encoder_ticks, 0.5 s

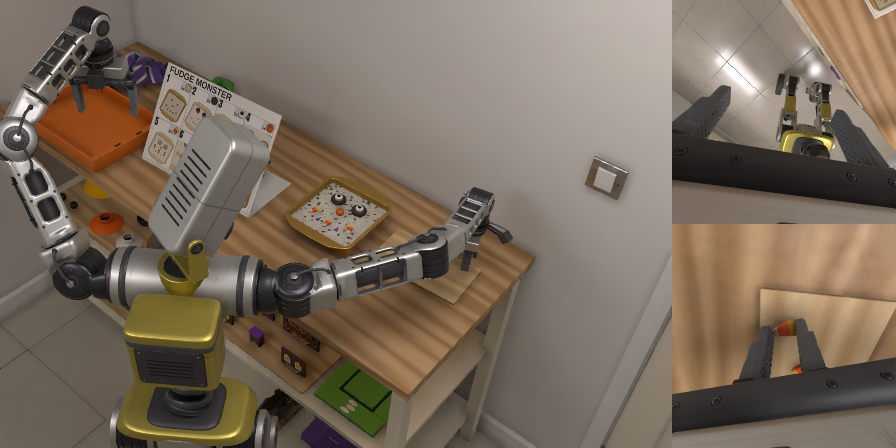R joints 102 70 -120 49 -74 79 -101, 419 -629 37, 0 0 -100, -98 22 0, 25. L joints 157 29 -128 66 140 -115 29, 396 239 454, 0 0 -100, 0 -100 0, 110. Torso joints 389. Base. Camera -1020 -341 1477, 73 3 -68, 8 -100 4
3207,2844,680,2603,1203,2942,896,25,3832,2373,593,2795,3641,736,2376,110,389,0,0,2048

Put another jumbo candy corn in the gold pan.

3321,2864,717,2838,1122,3035,1151,15,3832,2373,593,2795,3641,736,2376,110,389,0,0,2048
